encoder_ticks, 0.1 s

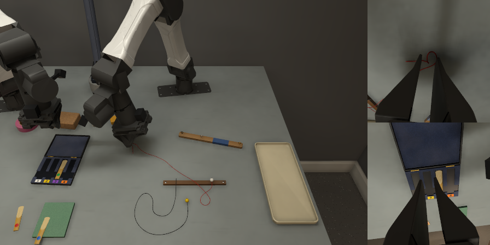R joints 36 10 97 67 94 43, 303 -102 102, 13 0 -99, 12 99 2, 14. L joints 40 20 104 63 105 111, 320 88 18, 8 27 -96, -94 33 1, 18. Camera 932 160 656, -72 11 -68, 16 99 0
2459,2164,3151,2808,3121,2535,14,2503,2276,3227,2762,3243,3316,18

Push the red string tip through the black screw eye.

2458,2164,3151,2808,3121,2535,14,2501,2273,3217,2780,3243,3309,24
